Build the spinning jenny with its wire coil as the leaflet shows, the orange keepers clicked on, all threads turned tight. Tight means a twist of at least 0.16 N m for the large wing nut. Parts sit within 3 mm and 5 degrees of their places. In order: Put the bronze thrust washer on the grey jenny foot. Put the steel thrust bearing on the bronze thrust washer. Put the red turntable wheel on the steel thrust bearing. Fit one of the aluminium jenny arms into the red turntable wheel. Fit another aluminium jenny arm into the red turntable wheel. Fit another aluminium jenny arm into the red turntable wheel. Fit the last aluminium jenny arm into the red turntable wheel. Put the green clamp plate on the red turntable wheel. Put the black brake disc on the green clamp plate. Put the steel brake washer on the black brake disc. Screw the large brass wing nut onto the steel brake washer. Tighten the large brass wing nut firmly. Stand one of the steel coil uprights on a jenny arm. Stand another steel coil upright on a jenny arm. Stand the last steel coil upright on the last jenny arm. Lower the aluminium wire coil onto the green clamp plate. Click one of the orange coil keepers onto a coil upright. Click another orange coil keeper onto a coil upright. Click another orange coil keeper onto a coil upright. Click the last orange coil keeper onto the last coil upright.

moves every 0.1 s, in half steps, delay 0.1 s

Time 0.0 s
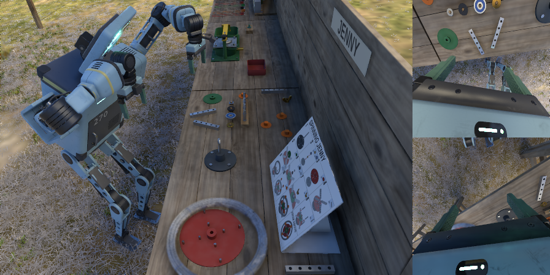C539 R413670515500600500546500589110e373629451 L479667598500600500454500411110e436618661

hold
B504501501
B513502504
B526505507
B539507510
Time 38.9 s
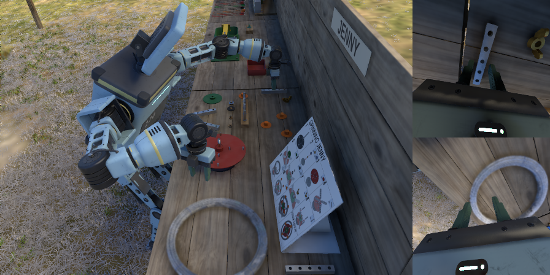C539 R479695438500600500588500453048e407653411 L584734648500600500490500401034e508665651

hold
L506514497
L510528495500502500500
R501500499 L507534495
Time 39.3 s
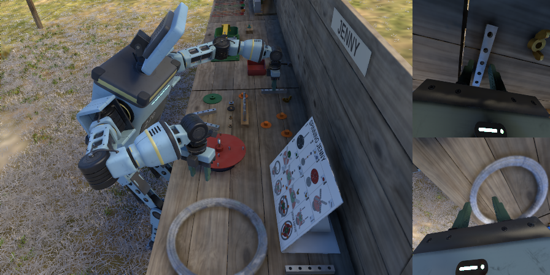C539 R479695438500600500588500453048e408653411 L585736648500600500490500401034e509666651

L503530497e502508491
L499518501
L500504500
hold
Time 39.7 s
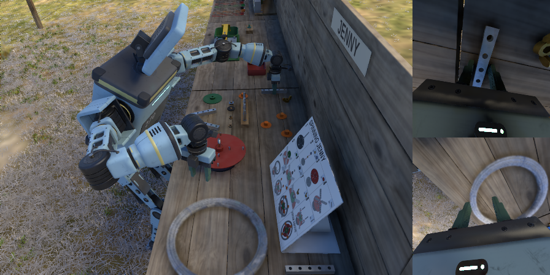C539 R479695437500600500588500453048e408654411 L586741648500600500489500401034e510669648

hold
L500500500500500500466
hold
hold
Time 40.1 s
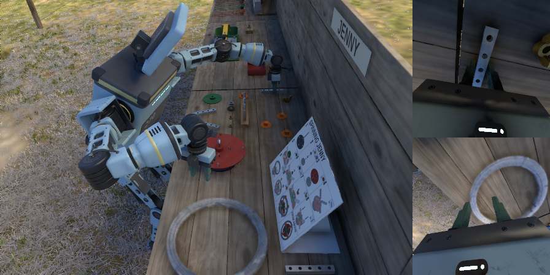C539 R479695437500600500588500453048e408654411 L586741648500600500489500401020e510669648

hold
L500498500
L500482500
L497458497
L488428486
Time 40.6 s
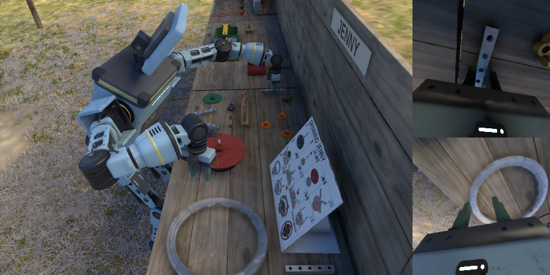C539 R479695437500600500588500453048e408654411 L586740648500600500489500401020e510668648

L476408473
L460418452e469448542
L445442436
L433464422
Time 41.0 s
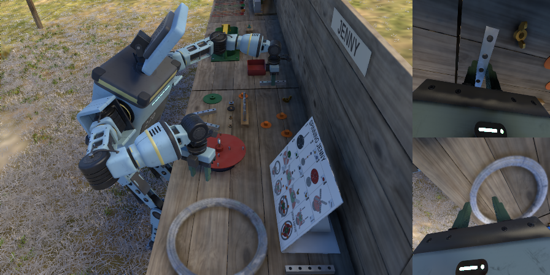C539 R479695437500600500588500453048e408654411 L581723642500600500489500401020e505658656

L423480413
L420486407e478490524
L420486407e485486513
L418488406e493488505
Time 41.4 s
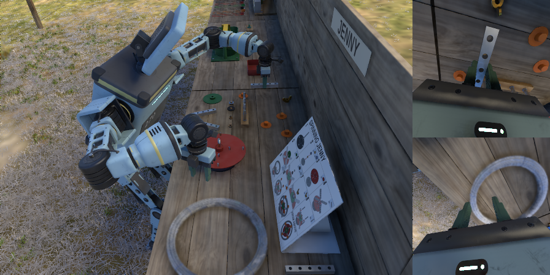C539 R479695437500600500588500453048e408653411 L565717623501600501489501401020e498655664

L418488406e501488496
L418488406e508482486
L420488404e515478475
L420488404e519482471
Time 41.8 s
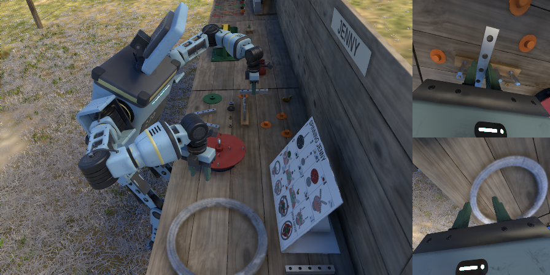C539 R479695437500600500588500453048e408653411 L547714603501600501489501401020e498651663

R500498500 L420486404e522474461
L418488406
L418488406
L418488406
